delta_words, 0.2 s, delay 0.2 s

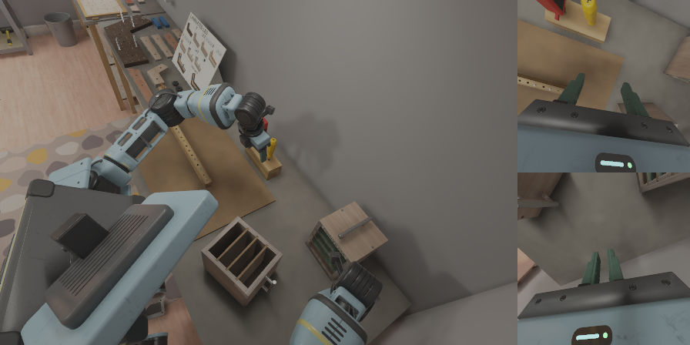R 269 762 144, 0 100 -1, 95 0 33, 14. L 67 686 610, 18 97 12, 61 -1 -80, 66. Base. Camera 944, 9 79 60, 99 -11 0

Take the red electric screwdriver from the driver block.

R right 0 L right 2 away 99 tipaway 3 cw 3 tipright 2 B500500500
